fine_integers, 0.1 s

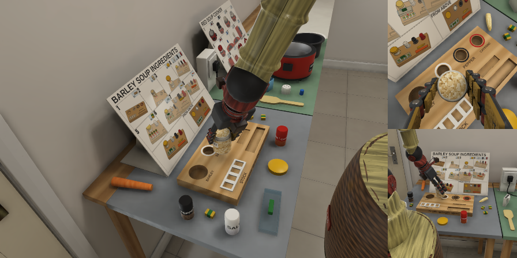R 507 -123 122, 31 -38 -87, -75 -66 2, 54. Camera 343 437 618, 32 -72 -62, -94 -34 -9
50696,-12308,12221,25928,-11628,6654,5448

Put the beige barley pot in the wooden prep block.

54230,-7358,11364,26844,-10287,6842,4564
